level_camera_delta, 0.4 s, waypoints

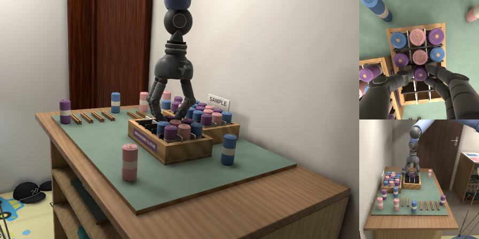R -8 237 842, -1 100 -2, -92 -2 -38, 24, tips 0 -23 177, 15 24 178, -15 23 178. Base. Camera 339, 2 28 96, 100 -8 0

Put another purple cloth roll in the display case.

R500502500500500500504t500498500i500502500m500502500 B500500500
